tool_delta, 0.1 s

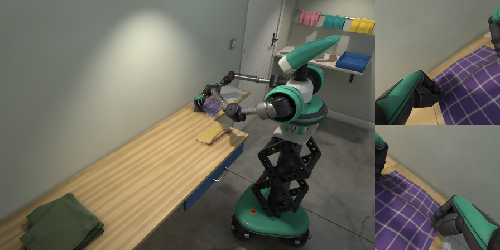R 238 1020 1942, -3 100 -7, -82 1 57, 0, tips 15 39 125, 23 50 125, 3 48 125, -12 47 122, -28 49 109. L 113 1022 1782, 6 100 5, 77 -1 -64, 0, tips 15 -42 125, 23 -48 125, 4 -50 126, -12 -47 122, -28 -49 109. Base. Camera 1924, 1 56 83, 100 -1 0

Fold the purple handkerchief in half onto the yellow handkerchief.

R500500498t501516494i498490496m501497498r500500500l500501500 L500500498t502482493i497509496m500507496r500501500l500500500 B500500500
